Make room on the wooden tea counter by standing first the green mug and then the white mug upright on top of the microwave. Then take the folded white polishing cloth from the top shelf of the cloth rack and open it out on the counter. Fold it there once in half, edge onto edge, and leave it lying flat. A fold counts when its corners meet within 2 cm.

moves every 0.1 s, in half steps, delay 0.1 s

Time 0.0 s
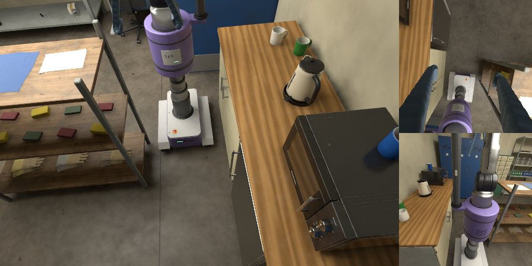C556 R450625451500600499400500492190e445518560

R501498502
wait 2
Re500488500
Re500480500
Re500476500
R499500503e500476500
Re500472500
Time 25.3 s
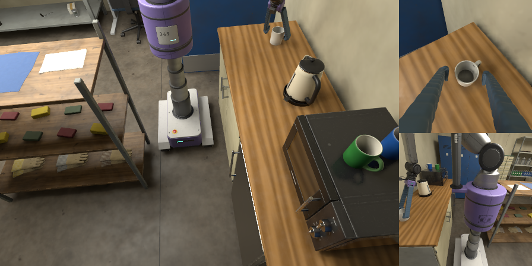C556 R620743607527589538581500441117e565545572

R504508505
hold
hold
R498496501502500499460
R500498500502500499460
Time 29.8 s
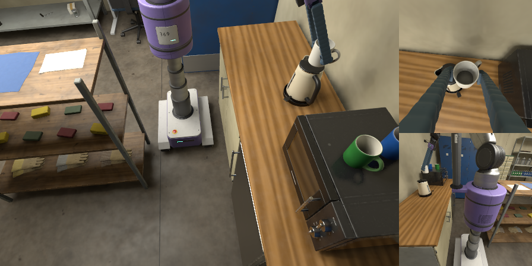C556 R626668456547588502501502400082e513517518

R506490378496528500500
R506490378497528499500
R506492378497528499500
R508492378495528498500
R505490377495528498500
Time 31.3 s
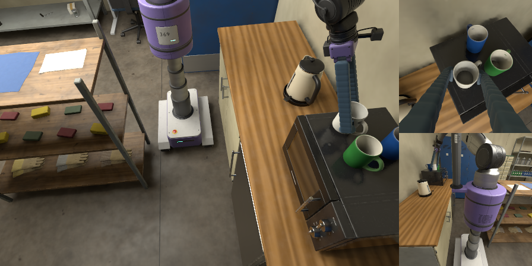C556 R629674378541589478451501413082e522560487

R500492504
hold
hold
R499500503
R499502503
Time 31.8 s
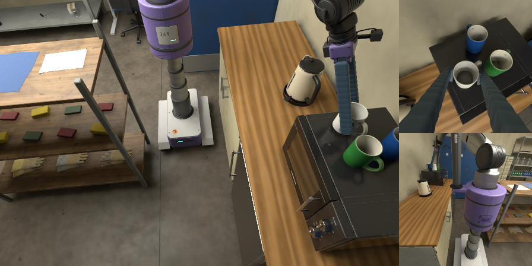C556 R629674378541588477451500413082e522560487

R499506503
R499506503
R499504503
R499504503
R499508503
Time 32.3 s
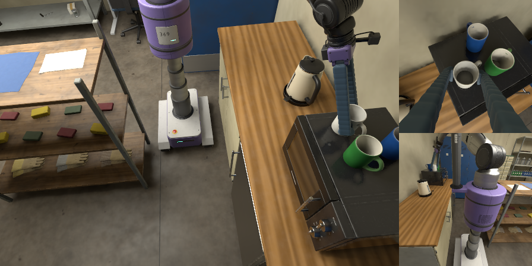C556 R629677378541588477451500413082e522560486

R499494503
hold
hold
hold
hold
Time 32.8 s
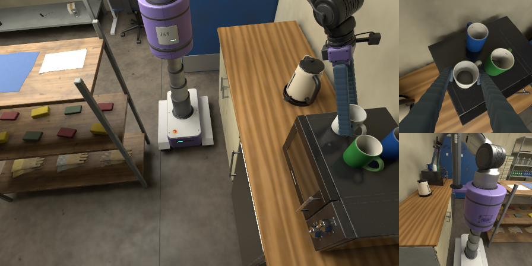C556 R629677378541588477451500413082e522560487

hold
R499496503500500500537
hold
hold
hold
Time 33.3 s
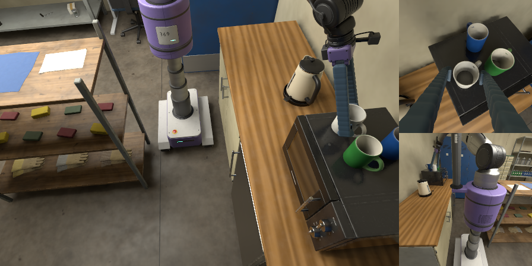C556 R629676378541588477451500413119e522560487

hold
hold
R499490503
R495480504
R490460508
R484436513
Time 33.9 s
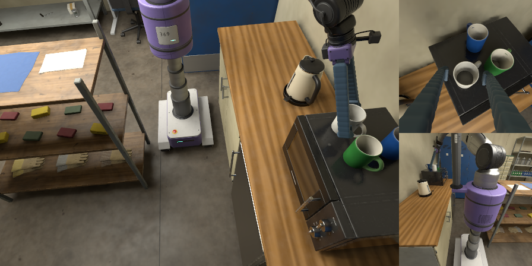C556 R628674378541588477451500413119e521557488

R473416518
R457400522
R435406531501498502500
R414424542502494506500
R396452547504490509500
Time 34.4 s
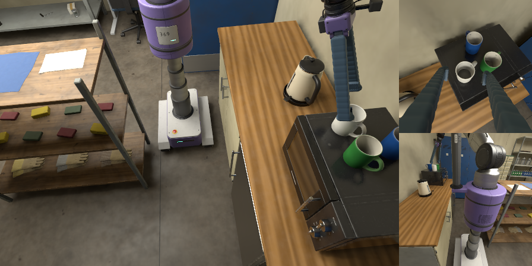C556 R616652384541588477452499412119e510534496

R387476547504490509500
R384490548504490509500
R381492552505490511500
R383490551505490511500
R384494550506490510500
